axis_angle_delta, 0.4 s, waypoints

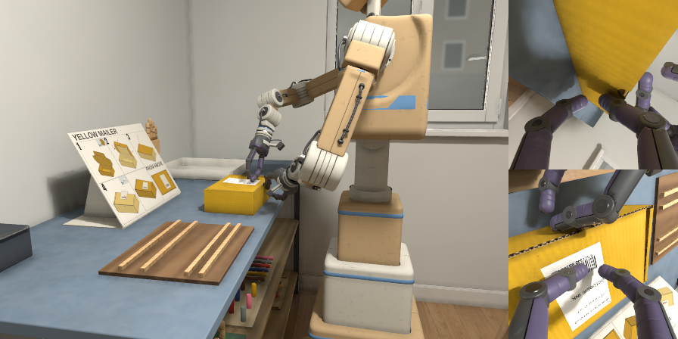R 391 -23 94, 15 53 -84, 20 81 55, 11, tips 0 -14 146, 0 13 146. L 323 -31 49, 58 -68 -45, 62 1 78, 12, tips 0 14 146, 0 -14 147. Base. Camera 27 1252 362, 26 -95 -18, -96 -27 -1

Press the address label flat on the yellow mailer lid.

right position: -1.3 -0.1 1.1; rotation: -0.34 0.91 0.24 0.9; gripper: 2.8; thumb: 0.0 -1.7 0.5; index: 0.0 0.0 0.0
left position: 0.0 0.0 0.0; rotation: -0.58 0.73 0.36 0.1; gripper: 1.3; thumb: 0.0 0.1 -0.1; index: 0.0 0.0 0.0
base: 0.0 0.0 0.0
